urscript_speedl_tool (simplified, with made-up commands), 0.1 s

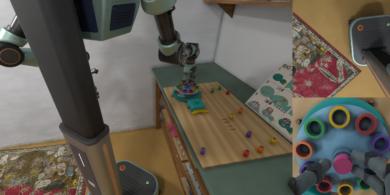R 257 509 943, 0 100 0, 74 0 67, 27, tips 0 -23 145, 12 21 146, -12 21 146. L -374 498 864, 0 100 0, 75 0 -66, 126, tips 0 75 145, 12 -74 147, -12 -74 147. Base. Camera 608, -2 54 84, 100 4 0

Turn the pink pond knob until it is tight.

right: speedl(in_tool([0.000, -0.002, 0.007, 0.01, 0.00, -2.03]), a=5)
right: rq_move(201)
right: set_thumb([0.000, 0.000, 0.000])
right: set_index([0.000, 0.000, 0.000])
right: set_middle([0.000, 0.000, 0.000])
left: speedl(in_tool([0.000, 0.000, 0.000, 0.00, 0.00, 0.00]), a=5)
left: rq_move(0)
left: set_thumb([0.000, 0.000, 0.000])
left: set_index([0.000, 0.000, 0.000])
left: set_middle([0.000, 0.000, 0.000])
set_base([0.000, 0.000, 0.00])
